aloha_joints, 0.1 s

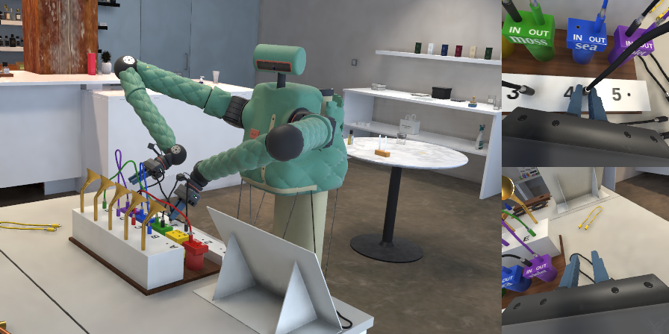R joints 118 39 -144 141 -164 86 -49, 654 -212 160, 88 -16 -45, -18 -98 0, 23. L joints 98 33 -120 133 -145 73 -74, 631 32 79, 62 -11 -78, -17 -99 0, 13. Torso joints 612. Base. Camera 1754 1642 780, -66 -71 -25, -74 67 6
[1.716, 0.574, -2.096, 2.314, -2.524, 1.267, -1.291, 0.11, 2.052, 0.680, -2.509, 2.454, -2.860, 1.495, -0.849, 0.21, 0.612, 0.000, 0.000, 0.000]

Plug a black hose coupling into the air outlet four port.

[1.712, 0.574, -2.097, 2.306, -2.514, 1.257, -1.297, 0.00, 2.052, 0.680, -2.509, 2.453, -2.860, 1.494, -0.849, 0.21, 0.612, 0.000, 0.000, 0.000]
